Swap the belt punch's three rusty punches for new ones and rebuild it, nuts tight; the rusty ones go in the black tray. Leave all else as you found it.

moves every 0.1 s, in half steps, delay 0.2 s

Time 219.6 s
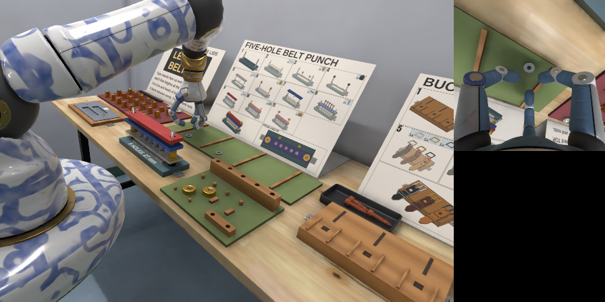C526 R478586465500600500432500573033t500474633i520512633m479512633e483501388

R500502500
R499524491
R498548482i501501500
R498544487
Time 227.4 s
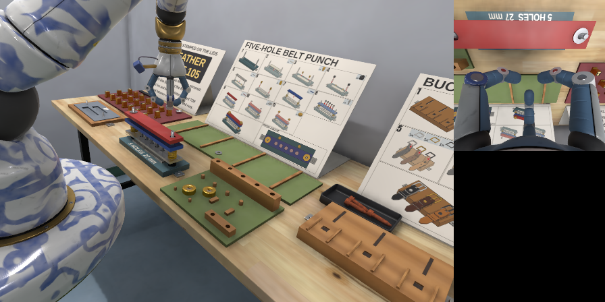C526 R467565444499600500477500597030t500477632i520511632m480511632e477475369

R614516486501500498500e535528481
R607532485e534536487
R584560490e533544497
R558580493e530546505
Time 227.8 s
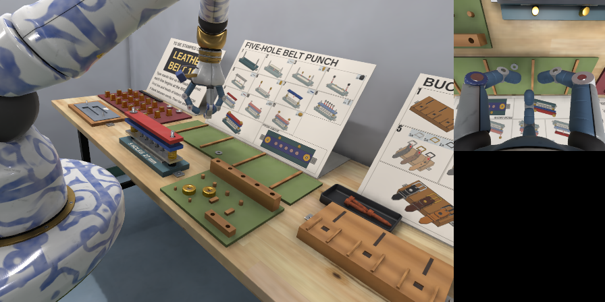C526 R493568440499600500477500597030t500477632i520511632m480511632e485481363

R529576496
R509558499
R498530499
R498508499
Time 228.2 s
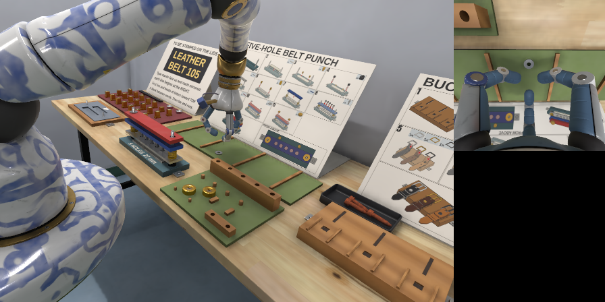C526 R504584438499600499477500597030t500477632i520511632m480511632e492491364

hold
R499500502
R498502499
R494512494
R491524490
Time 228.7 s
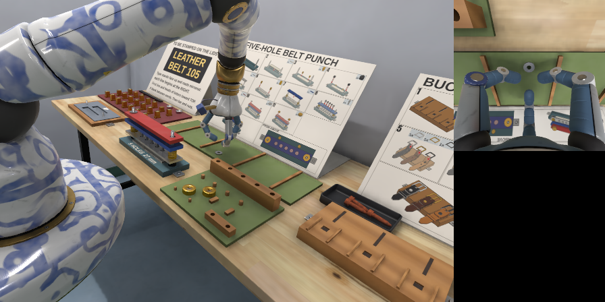C526 R504586438500600500477500597030t500477632i520511632m480511632e493492364

R493532491
R496532494
R497526497
R498518499
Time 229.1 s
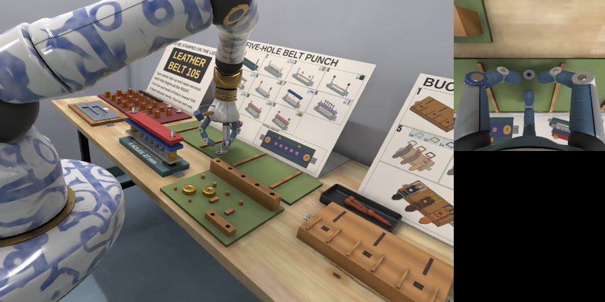C526 R502591437500600500477500597030t500477632i520511632m480511632e493493364

hold
Rm500501501
Rt500503501i498499501m502499501
Rt500505501i496498501m504498501
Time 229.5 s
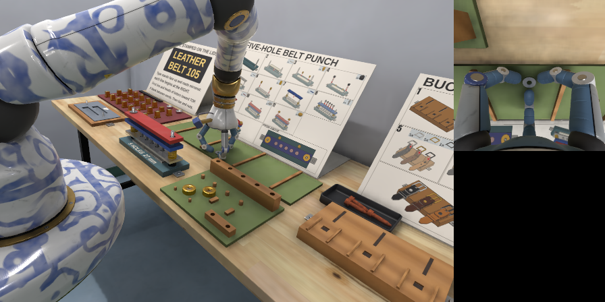C526 R502595436500600500477500597030t500477632i520511632m480511632e494495365

hold
Rt500504500i496498500m504498500
Rt500503500i496498500m504498500
Rt500503500i496498500m504498500
Rt500503500i496498500m504498500
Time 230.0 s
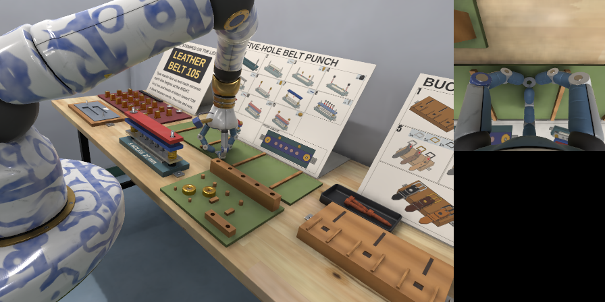C526 R502595436500600500477500597021t500482632i516509633m484509632e494495365

Rt500499500i500499500m500500501
Rt500501499i497498498m503499498
Rt500502498i496497497m504498497
Ri496498497
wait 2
R500490500
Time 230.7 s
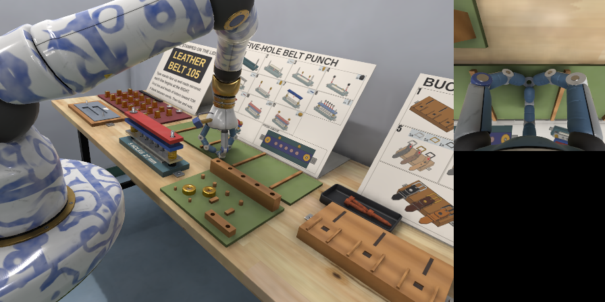C526 R502595436500600500477500597016t500484632i514508632m486508632e494495365

R500476500
R501454498e497482486
R501432498e492472482
R494404494e479454475
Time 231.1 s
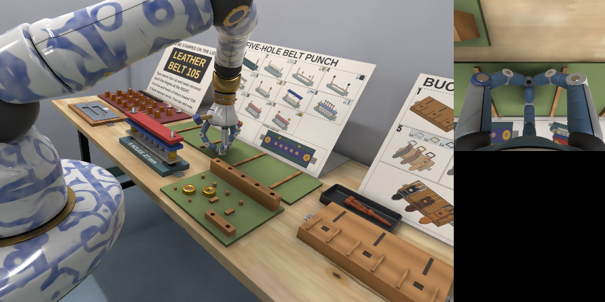C526 R502591436500600500477500597016t500484632i514508632m486508632e493493365

R481386487e469442468
R454404462e464432453
R425432437e457428438
R409466423e453434436
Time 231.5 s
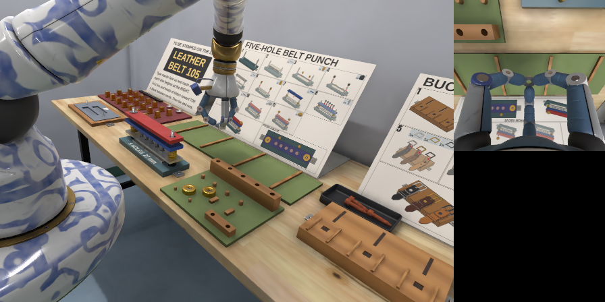C526 R499570434501600501477500597016t500484632i513508632m486508632e489483359

R408492420e453444443
R425502437
R448502456
R471502475
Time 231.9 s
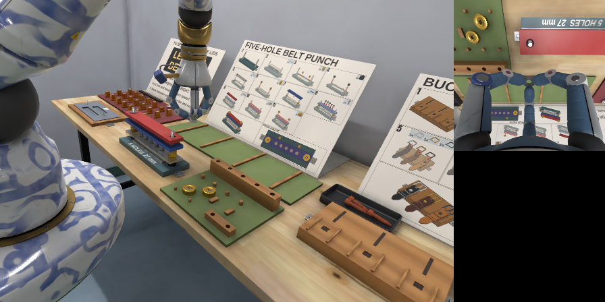C526 R480563418501600501477500597016t500484632i513508632m486508632e478468345

R487502489
hold
hold
hold
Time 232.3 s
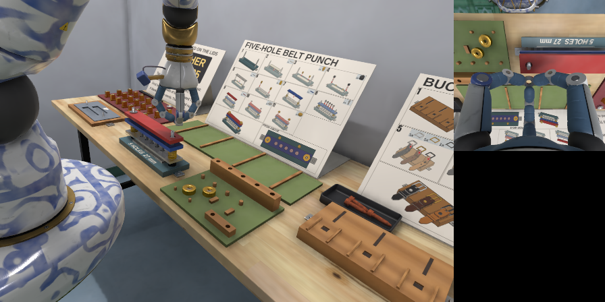C526 R474564413500600500477500597016t500484632i513508632m486508632e474464341

R494506494
R490516488
R490518488
R490518492
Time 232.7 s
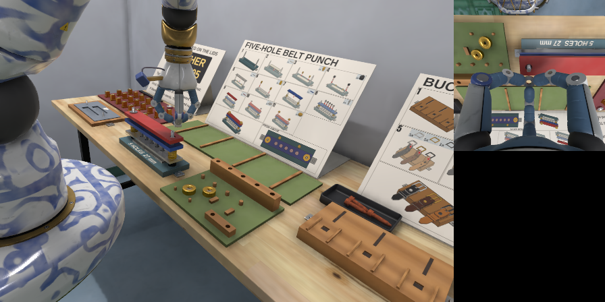C526 R473565413500600500477500597016t500484632i513508632m486508632e474464341

R495512496
hold
hold
hold
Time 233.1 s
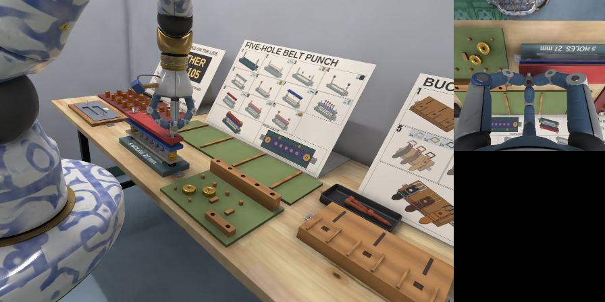C526 R472568411500600500477500597016t500484632i513508632m486508632e473464341

R500506500i497497498m503497498
R500514500
R500518500
R498518499
R498512499
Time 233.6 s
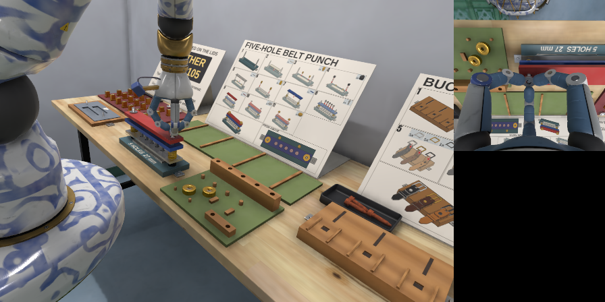C526 R472570411500600500477500597016t500483632i513508632m486507632e474465342

hold
R501500498
hold
Ri498498499m502498499
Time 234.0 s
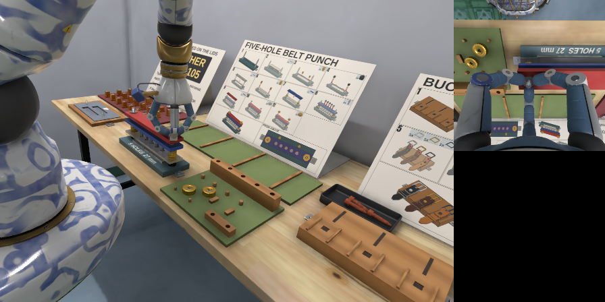C526 R471572411500600500477500597016t500483632i513508632m486507632e475465343

Rt500501500i499499500m501499500
Rt500499500i501500500m499500500
Rt500498500i501501500m499501500
Rt500497500i502501500m498501500
